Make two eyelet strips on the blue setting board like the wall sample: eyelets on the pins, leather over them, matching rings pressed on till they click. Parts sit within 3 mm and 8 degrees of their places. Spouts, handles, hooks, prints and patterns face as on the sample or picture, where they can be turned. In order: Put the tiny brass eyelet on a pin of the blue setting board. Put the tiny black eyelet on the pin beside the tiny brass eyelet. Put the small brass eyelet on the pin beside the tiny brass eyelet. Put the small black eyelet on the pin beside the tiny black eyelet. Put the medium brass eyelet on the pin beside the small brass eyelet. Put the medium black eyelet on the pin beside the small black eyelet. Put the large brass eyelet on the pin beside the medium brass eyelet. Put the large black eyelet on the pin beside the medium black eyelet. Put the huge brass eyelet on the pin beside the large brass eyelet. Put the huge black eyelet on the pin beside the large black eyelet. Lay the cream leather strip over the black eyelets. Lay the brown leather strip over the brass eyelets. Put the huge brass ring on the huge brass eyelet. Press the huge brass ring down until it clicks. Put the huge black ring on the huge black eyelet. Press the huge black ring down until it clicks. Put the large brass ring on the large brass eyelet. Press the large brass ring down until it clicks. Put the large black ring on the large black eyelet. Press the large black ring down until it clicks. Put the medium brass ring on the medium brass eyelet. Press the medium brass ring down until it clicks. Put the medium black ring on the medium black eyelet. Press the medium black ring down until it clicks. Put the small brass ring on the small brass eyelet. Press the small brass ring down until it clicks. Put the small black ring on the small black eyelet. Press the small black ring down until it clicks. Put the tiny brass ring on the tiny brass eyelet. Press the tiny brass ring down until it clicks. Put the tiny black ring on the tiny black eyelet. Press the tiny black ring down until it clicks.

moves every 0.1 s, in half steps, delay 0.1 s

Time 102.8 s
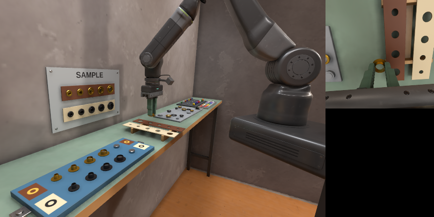C512 R491549431500600501454501411021e536414406

R463498386
R462498384
R464500383
R465500385
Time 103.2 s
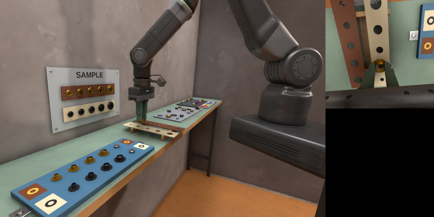C512 R483549406500600501454501411020e534415391

R464498388
R464498388
R469504399
R473512416
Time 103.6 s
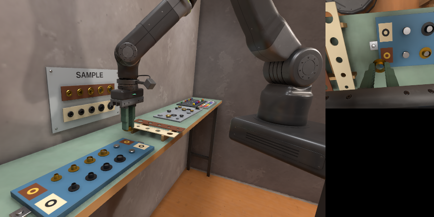C512 R475549382500600501454501411020e532418377

R483518445
R493522473
R498518492
R500510500
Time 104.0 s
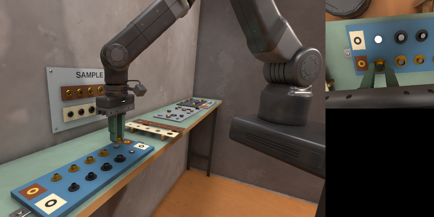C512 R470553368500600500454501411020e529423369

hold
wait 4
R501498502
hold
hold
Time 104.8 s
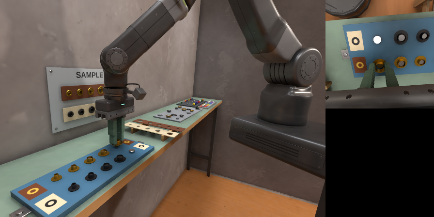C512 R470555368500600500454500411020e528424369

hold
R501504502
R501510502
R501514502
R501514502
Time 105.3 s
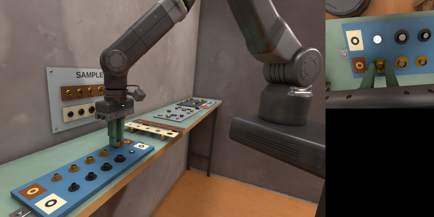C512 R470556369500600500454500411020e528424369

R502510499
R502504499
hold
hold
R502500501500500500513
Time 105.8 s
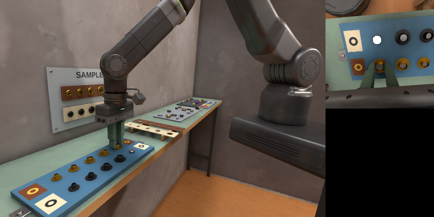C512 R470558369500600500454500411020e527426369

hold
hold
hold
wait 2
R500492500
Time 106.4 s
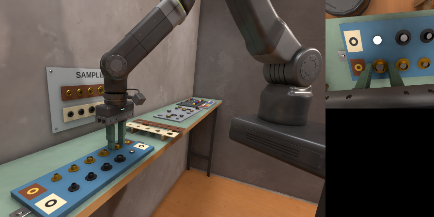C512 R470558369500600500454500411033e527426369

R501478502
R511464518
R528456544
R544464571
